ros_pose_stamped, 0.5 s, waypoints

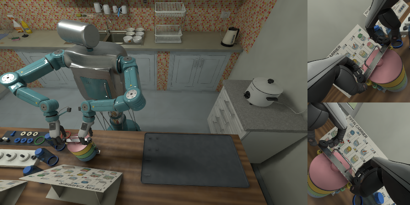R 480 -82 209, 0 -1 -100, 95 33 0, 29, tips 15 25 124, 22 69 125, 4 69 125. L 448 71 209, -1 0 -100, -100 9 1, 30, tips 15 -25 124, 21 -70 125, 4 -70 125. Base. Camera 773 548 991, -66 -13 -74, -19 98 0
right_pose: {position: {x: 0.4801, y: -0.0820, z: 0.2092}, orientation: {x: 0.581, y: 0.814, z: -0.003, w: 0.001}}
right_gripper: {position: 0.0286}
right_thumb: {thumb_x: 0.0154, thumb_y: 0.0252, thumb_z: 0.1244}
right_index: {index_x: 0.0218, index_y: 0.0686, index_z: 0.1249}
right_middle: {middle_x: 0.0035, middle_y: 0.0689, middle_z: 0.1251}
left_pose: {position: {x: 0.4475, y: 0.0707, z: 0.2092}, orientation: {x: 0.676, y: -0.737, z: -0.002, w: 0.005}}
left_gripper: {position: 0.0303}
left_thumb: {thumb_x: 0.0146, thumb_y: -0.0249, thumb_z: 0.1243}
left_index: {index_x: 0.0213, index_y: -0.0702, index_z: 0.1255}
left_middle: {middle_x: 0.0037, middle_y: -0.0700, middle_z: 0.1253}
base: {forward: 0.0000, left: 0.0000, turn_left: 0.000}

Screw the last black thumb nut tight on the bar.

right_pose: {position: {x: 0.4808, y: -0.0828, z: 0.2080}, orientation: {x: 0.228, y: 0.974, z: -0.003, w: -0.001}}
right_gripper: {position: 0.0314}
right_thumb: {thumb_x: 0.0156, thumb_y: 0.0243, thumb_z: 0.1244}
right_index: {index_x: 0.0208, index_y: 0.0701, index_z: 0.1249}
right_middle: {middle_x: 0.0045, middle_y: 0.0707, middle_z: 0.1251}
left_pose: {position: {x: 0.4500, y: 0.0714, z: 0.2091}, orientation: {x: 0.906, y: -0.424, z: 0.000, w: -0.002}}
left_gripper: {position: 0.0325}
left_thumb: {thumb_x: 0.0147, thumb_y: -0.0237, thumb_z: 0.1243}
left_middle: {middle_x: 0.0038, middle_y: -0.0708, middle_z: 0.1253}
base: {forward: 0.0000, left: 0.0002, turn_left: 0.000}
